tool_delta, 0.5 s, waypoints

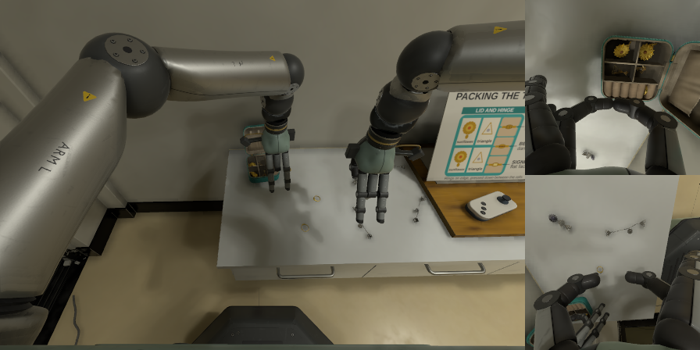R 234 447 339, 0 100 0, -1 0 -100, 33, tips 0 -26 129, 23 100 131, 0 24 131, -23 102 129. L 34 521 473, 0 100 0, -15 0 99, 0, tips 0 10 128, 23 -94 136, 0 -6 130, -23 -92 137. Base. Head 0 50. Camera 579, 0 77 64, 100 0 0

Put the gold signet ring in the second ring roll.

R467514521500501539501t500500500i500503497m500500500r500499501 L500500500499500500500t500500499i500501501m500501499r500500500 B500500500 E499500
